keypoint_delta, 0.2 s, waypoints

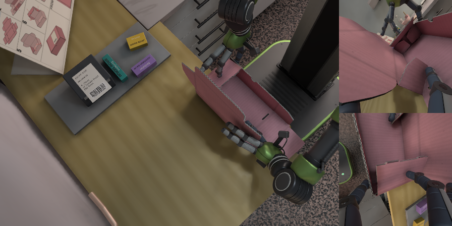R 79 1029 477, -31 84 -44, -67 -52 -53, 115, tips 0 -65 146, 12 31 149, -12 103 128. L 114 1038 287, -67 13 73, 49 81 31, 126, tips 0 75 145, 12 -74 146, -12 -74 147. Base. Camera 1996, -8 95 31, 100 9 0

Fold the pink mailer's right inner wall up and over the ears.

R505539482482500555514529515t500504501i500501499m500500500 L502506501499507496499503503t500525484i500501500 B500500500
